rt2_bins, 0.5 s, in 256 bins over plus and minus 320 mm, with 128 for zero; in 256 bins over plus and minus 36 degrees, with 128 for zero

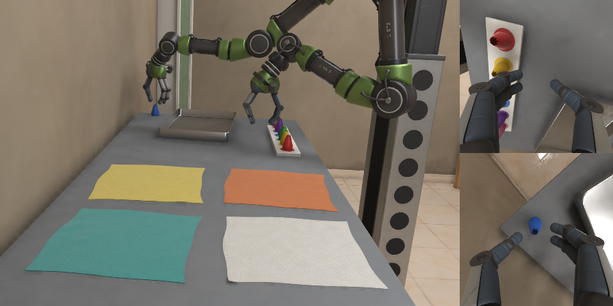R 746 -345 69, 0 0 -100, -83 56 0, 44, tips 0 -31 146, 12 30 147, -12 30 147. L 352 87 95, 0 0 -100, 99 10 0, 44, tips 0 31 145, 12 -30 147, -12 -29 147. Base. Camera 489 1510 397, -3 -96 -28, -100 1 5

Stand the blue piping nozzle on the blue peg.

0 129 128 118 128 128 128 165 128 128 128 128 128 128 128 128 128 144 131 131 128 127 125 166 128 128 128 128 128 128 128 128 128 128 128 128
